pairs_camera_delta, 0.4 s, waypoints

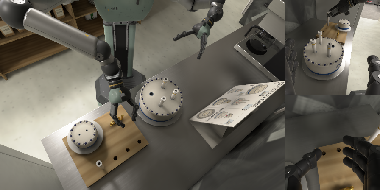R -64 106 755, 26 94 20, -90 31 -31, 37, tips 0 -29 145, 23 27 146, 0 26 147, -23 27 146. L 229 -243 895, -64 76 -14, -77 -60 23, 126, tips 0 76 145, 23 -74 147, 0 -74 147, -23 -74 147. Camera 932, 10 -47 -88

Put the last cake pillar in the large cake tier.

R: position x=-111 y=+102 z=-51 rotation rx=-1.1 ry=+5.7 rz=+10.1 grip=+1 thumb thumb_x=+0 thumb_y=+0 thumb_z=+0 index index_x=+0 index_y=+0 index_z=+0 middle middle_x=+0 middle_y=+1 middle_z=+0 ring ring_x=+0 ring_y=+0 ring_z=+0 | L: position x=+0 y=+0 z=+0 rotation rx=+0.0 ry=+0.1 rz=+0.0
